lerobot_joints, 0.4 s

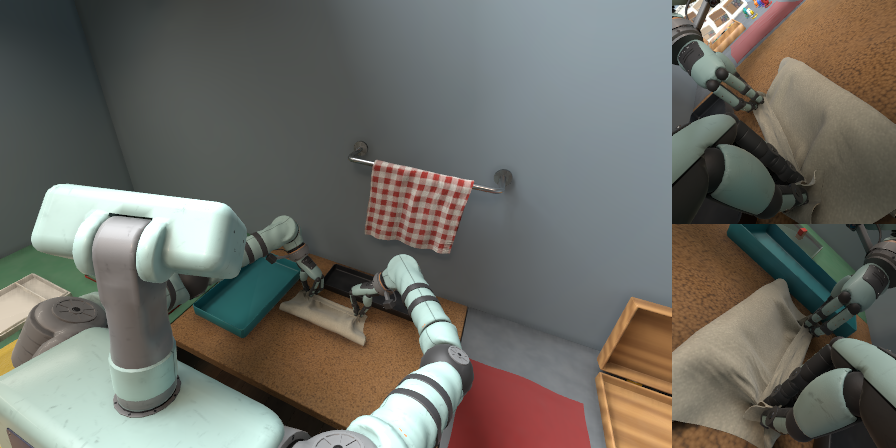R joints 76 35 -56 59 128 -83 -31, 596 -77 823, -11 2 -99, 8 100 2, 0, tips 12 31 105, 17 41 105, 2 38 106. L joints 71 24 -31 52 115 -103 -30, 603 75 823, -11 -1 -99, 1 100 -1, 0, tips 12 -29 105, 16 -41 105, 3 -41 105. Torso joints 185. Base. Camera -53 -282 1559, 77 34 -55, 42 -91 4
{"right_j1.pos": 75.9, "right_j2.pos": 35.4, "right_j3.pos": -55.5, "right_j4.pos": 59.1, "right_j5.pos": 127.9, "right_j6.pos": -82.5, "right_j7.pos": -31.3, "right_grip.pos": 0, "right_thumb_x.pos": 12.0, "right_thumb_y.pos": 30.8, "right_thumb_z.pos": 104.7, "right_index_x.pos": 16.9, "right_index_y.pos": 40.7, "right_index_z.pos": 105.0, "right_middle_x.pos": 2.5, "right_middle_y.pos": 38.3, "right_middle_z.pos": 105.6, "left_j1.pos": 71.1, "left_j2.pos": 24.4, "left_j3.pos": -31.5, "left_j4.pos": 51.5, "left_j5.pos": 115.0, "left_j6.pos": -102.6, "left_j7.pos": -29.7, "left_grip.pos": 0, "left_thumb_x.pos": 11.7, "left_thumb_y.pos": -29.5, "left_thumb_z.pos": 104.9, "left_index_x.pos": 16.1, "left_index_y.pos": -40.5, "left_index_z.pos": 104.9, "left_middle_x.pos": 3.3, "left_middle_y.pos": -41.2, "left_middle_z.pos": 105.3, "t1.pos": 185.5, "forward.pos": 0.0, "left.pos": 0.0, "turn_left.pos": 0.0}

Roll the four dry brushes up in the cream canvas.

{"right_j1.pos": 76.6, "right_j2.pos": 36.1, "right_j3.pos": -55.4, "right_j4.pos": 60.0, "right_j5.pos": 128.4, "right_j6.pos": -83.2, "right_j7.pos": -30.1, "right_grip.pos": 81, "right_thumb_x.pos": 13.2, "right_thumb_y.pos": -3.4, "right_thumb_z.pos": 104.4, "right_index_x.pos": 17.6, "right_index_y.pos": 80.6, "right_index_z.pos": 105.9, "right_middle_x.pos": 3.5, "right_middle_y.pos": 76.6, "right_middle_z.pos": 106.2, "left_j1.pos": 71.9, "left_j2.pos": 24.9, "left_j3.pos": -31.4, "left_j4.pos": 52.0, "left_j5.pos": 115.9, "left_j6.pos": -103.6, "left_j7.pos": -28.4, "left_grip.pos": 81, "left_thumb_x.pos": 13.1, "left_thumb_y.pos": 2.6, "left_thumb_z.pos": 104.5, "left_index_x.pos": 17.3, "left_index_y.pos": -77.0, "left_index_z.pos": 105.9, "left_middle_x.pos": 3.3, "left_middle_y.pos": -76.2, "left_middle_z.pos": 106.2, "t1.pos": 185.5, "forward.pos": 0.1, "left.pos": 0.0, "turn_left.pos": 0.0}
